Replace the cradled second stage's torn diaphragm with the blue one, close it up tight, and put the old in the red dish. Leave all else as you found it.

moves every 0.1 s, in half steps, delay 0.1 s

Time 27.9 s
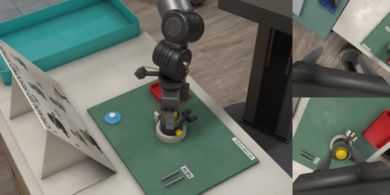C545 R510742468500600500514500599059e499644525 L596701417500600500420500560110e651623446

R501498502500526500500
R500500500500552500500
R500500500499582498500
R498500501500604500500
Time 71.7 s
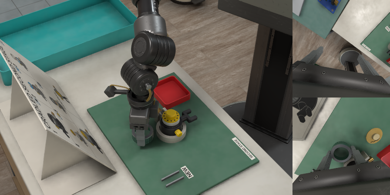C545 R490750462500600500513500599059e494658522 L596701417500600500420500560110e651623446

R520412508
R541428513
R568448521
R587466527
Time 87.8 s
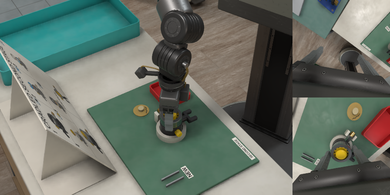C545 R510742468500600500519500598069e498645525 L596701417500600500420500560110e651623446

R500500500500508500460
R500500500500522500460
R501500502500558500490
R501500502500592500490
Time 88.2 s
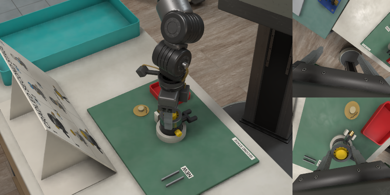C545 R510742468500600500531500595059e498646525 L596701417500600500420500560110e651623446

R501500502500612500490
R500500500500618500500
R500500500499616498500
R500500500500616500500
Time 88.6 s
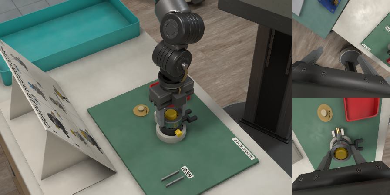C545 R510742468500600500589500545059e494651525 L596701417500600500420500560110e651623446

R501500502500616500500e493514500
R501500502500618500500e497506499
R501500502500616500500e500500500
R501500502500616500500e500502500
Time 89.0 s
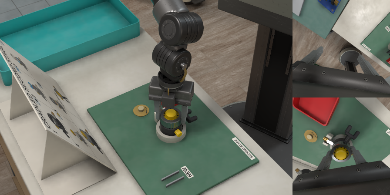C545 R510742468500600500593500464059e492654525 L596701417500600500420500560110e651623446

R501500502502618499500e502500499
R501500502502618499500e502498499
R501500502500616500500e500500500
R501500502500618500500e502498499
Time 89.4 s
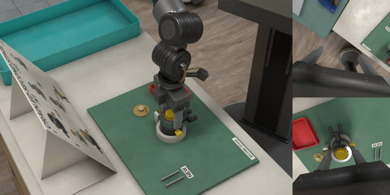C545 R510742468500600500536500407059e492655525 L596701417500600500420500560110e651623446

R501500502502616499500e502502499
R500500500502618499500e502500499
R500500500500618500500e502500499
R500500500500616500500e500500500
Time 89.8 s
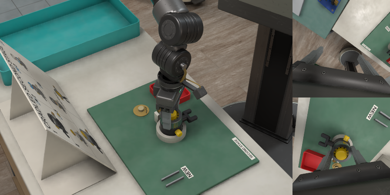C545 R510742468500600500455500411059e492655525 L596701417500600500420500560110e651623446

R500500500500618500500e502498499
R500500500500616500500e500500500
R500500500500616500500e500500500
R500500500500618500500e499508498
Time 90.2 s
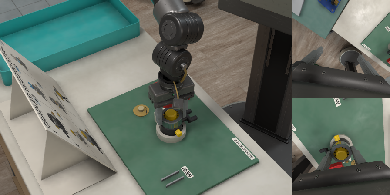C545 R510743469500600500404500473059e493654525 L596701417500600500420500560110e651623446

R500500500500618500500e498504501
R500500500499608498500
R500500500499570498500
R501500502500528500500
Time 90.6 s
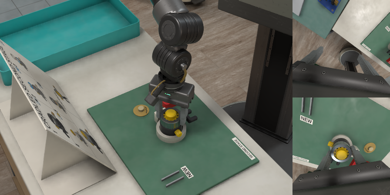C545 R510743468500600500413500549059e492656525 L596701417500600500420500560110e651623446

hold
R501500502500500500500
hold
R500500500502500499510
hold
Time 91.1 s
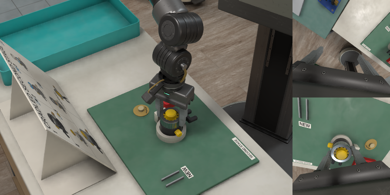C545 R510743468500600500415500553059e492657525 L596701417500600500420500560110e651623446

R501500502500480500500
R501500502500446500500e506484501
R500500500500416500500
R500498500499396498500
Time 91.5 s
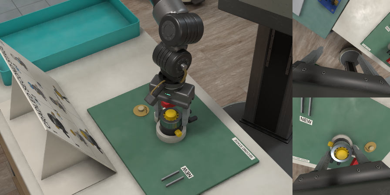C545 R510743469500600500408500538069e492656525 L596701417500600500420500560110e651623446

R500500500499386498500e511474502
R500500500500384500500
R500498500500384500500
R500498500500384500500e518470502
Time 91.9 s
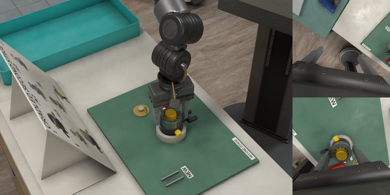C545 R510743469500600500407500462069e495650525 L596701417500600500420500560110e651623446

R500500500498384501500
R500500500498382501500e510484500
R500500500500382500500e500498500
R498500501500384500500e497502499
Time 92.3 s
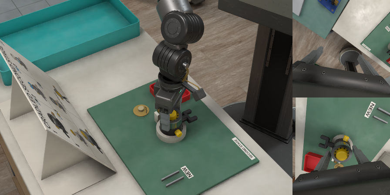C545 R510743468500600500466500406069e498646525 L596701417500600500420500560110e651623446

R498500501500386500500e501498502
R500498500500384500500e501498502
R500498500500382500500e500500500
R500500500500382500500e500498500
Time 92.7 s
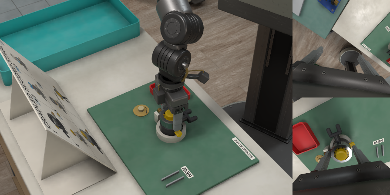C545 R510743469500600500547500411069e498646525 L596701417500600500420500560110e651623446

R500500500500384500500e500500500
R500500500500382500500e498502501
R500500500500384500500e498502501
R500500500500382500500e498500501
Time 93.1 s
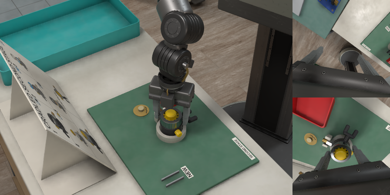C545 R510743468500600500597500476069e498646525 L596701417500600500420500560110e651623446

R500498500500390500500
R500500500500400500500e499498503
R501500502500426500500
R501500502499462498500
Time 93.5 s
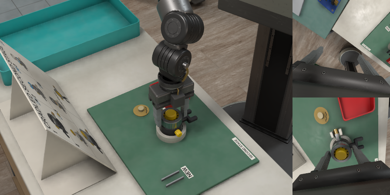C545 R510743468500600500586500551069e499645525 L596701417500600500420500560110e651623446

hold
hold
R500500500
R500500500500500500460
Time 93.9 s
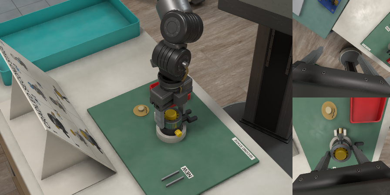C545 R510743469500600500576500565069e498645525 L596701417500600500420500560110e651623446

R500500500500500500460
R500500500500502500460
R500500500500510500460
R500500500500522500490
R500500500500556500490
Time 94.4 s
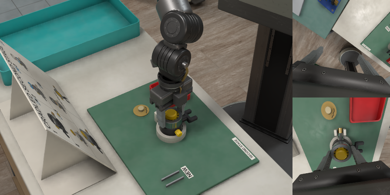C545 R510743468500600500578500563059e498645525 L596701417500600500420500560110e651623446

R500500500500588500490
R501500502500606500500
R501500502500610500500
R501500502502612499500
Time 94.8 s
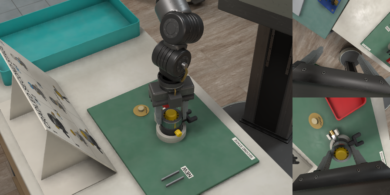C545 R510743468500600500599500514059e495649525 L596701417500600500420500560110e651623446

R501500502502610499500
R501500502500612500500
R501500502500610500500e496510498
R500500500502612499500e501506497
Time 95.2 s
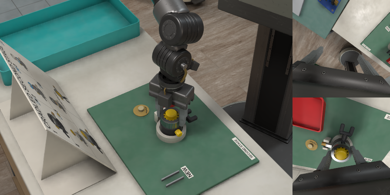C545 R510743468500600500579500439059e492655525 L596701417500600500420500560110e651623446

R500500500502610499500e504494499
R501500502500608500500
R501500502500610500500e500498500
R501500502502610499500e502500499
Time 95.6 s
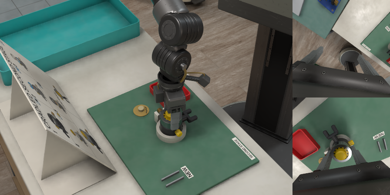C545 R510743468500600500513500401059e492655525 L596701417500600500420500560110e651623446

R500500500502612499500e502502499
R500500500500610500500e502500499
R501500502500610500500e500500500
R500500500500602500500e498502501
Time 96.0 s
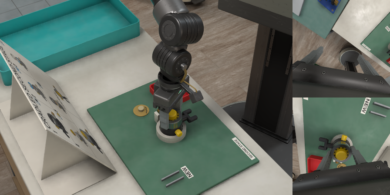C545 R510743468500600500438500421059e492655525 L596701417500600500420500560110e651623446

R500500500499592498500e500500500
R500500500499576498500
R503500501499564498500e498500501
R503500501500552500500e503494501
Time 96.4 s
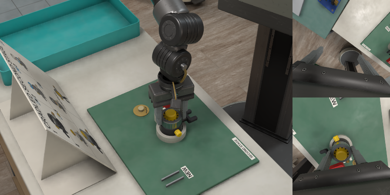C545 R510743468500600500403500475059e492655525 L596701417500600500420500560110e651623446

R503500501500544500500
R503500501499538498500
R503500501499530498500
R501500502500518500500
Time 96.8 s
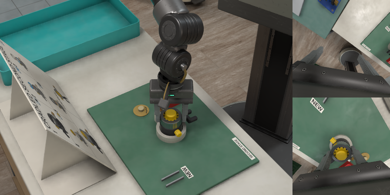C545 R510743468500600500400500506060e492655525 L596701417500600500420500560110e651623446

hold
R502500503502506499500
hold
hold
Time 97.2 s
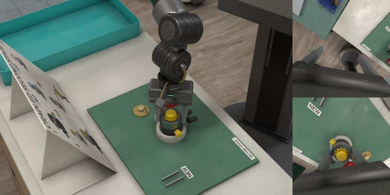C545 R510743468500600500401500513059e492656525 L596701417500600500420500560110e651623446

R501498502500500500500
hold
hold
hold
R500500500500500500500
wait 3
R501500502500500500510
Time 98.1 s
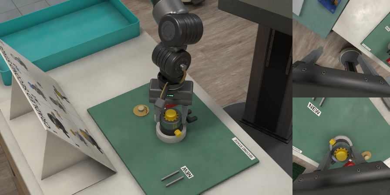C545 R510743468500600500401500513059e492656525 L596701417500600500420500560110e651623446

hold
hold
hold
R500494500
R501478502500494500500e507478503
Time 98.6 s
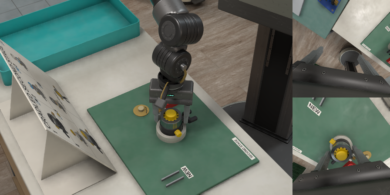C545 R510743468500600500401500513069e492656525 L596701417500600500420500560110e651623446

R501458504500488500500e513454508
R499440506500482500500e515444511
R494438509500480500500e507450517
R472462527500480500500
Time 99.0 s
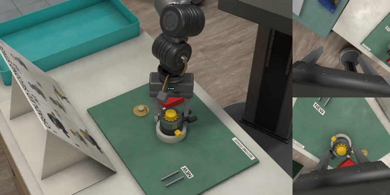C545 R510735469500600500400500505069e494648526 L596701417500600500420500560110e651623446

R451496546500480500463
R437522561502480499500
R434538566502482499500
R435546564500488500500e439516552
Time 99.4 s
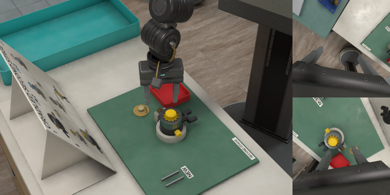C545 R502732477500600500400500490056e486644534 L596701417500600500420500560110e651623446

R446546555
R461540539
R475536524
R490526510
